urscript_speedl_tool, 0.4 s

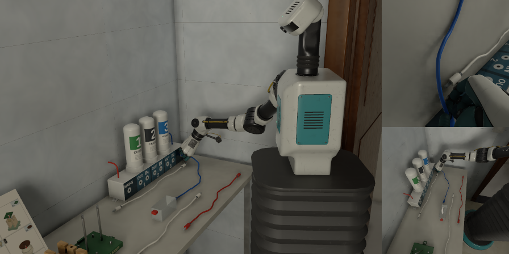R -58 795 1838, -38 68 63, -44 47 -77, 0, tips 19 38 105, 19 56 108, 7 45 63, -10 43 56, -22 41 51. Base. Camera 1646, -1 33 95, 100 4 0

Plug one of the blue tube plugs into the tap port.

speedl(in_tool([0.001, 0.000, -0.003, 0.00, 0.00, 0.00]), a=5)
rq_move(255)
set_thumb([-0.004, -0.014, 0.007])
set_index([-0.003, 0.011, 0.007])
set_middle([0.000, -0.003, 0.008])
set_ring([0.000, -0.002, 0.004])
set_little([0.002, 0.000, 0.005])
set_base([0.000, 0.000, 0.000])
